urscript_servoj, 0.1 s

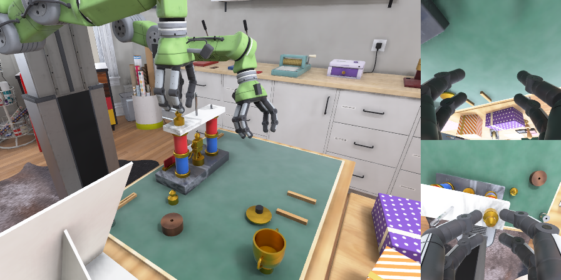R joints -15 8 93 2 46 -129 139, 554 -71 240, 0 0 -100, 21 -98 0, 22, tips 18 -18 146, 18 19 147, -18 18 147, -18 -18 146. L joints 1 5 61 28 37 -85 -96, 669 151 113, 38 -20 -90, 48 88 0, 68, tips 18 42 146, 18 -42 146, -18 -42 147, -18 42 146. Torso joints 810. Base. Camera 935 -497 424, -50 74 -45, 83 56 -1
servoj([-0.2628, 0.1373, 1.6283, 0.0278, 0.8041, -2.2432, 2.4294]) # right
rq_move(211) # right
set_thumb([0.018, -0.018, 0.146]) # right
set_index([0.018, 0.019, 0.147]) # right
set_middle([-0.018, 0.018, 0.147]) # right
set_ring([-0.018, -0.018, 0.146]) # right
servoj([0.0098, 0.0915, 1.0591, 0.4896, 0.6495, -1.4788, -1.6799]) # left
rq_move(118) # left
set_thumb([0.018, 0.042, 0.146]) # left
set_index([0.018, -0.042, 0.146]) # left
set_middle([-0.018, -0.042, 0.147]) # left
set_ring([-0.018, 0.042, 0.146]) # left
set_torso([0.810])
set_base([0.000, 0.000, 0.0000])

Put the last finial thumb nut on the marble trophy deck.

servoj([-0.2378, 0.1977, 1.6127, 0.0291, 0.8760, -2.3648, 2.1664]) # right
rq_move(212) # right
set_thumb([0.018, -0.019, 0.146]) # right
set_middle([-0.018, 0.018, 0.146]) # right
set_ring([-0.018, -0.019, 0.146]) # right
servoj([0.0092, 0.0934, 1.0576, 0.4886, 0.6486, -1.4782, -1.6796]) # left
set_ring([-0.018, 0.042, 0.147]) # left
set_base([0.000, 0.000, 0.0001])
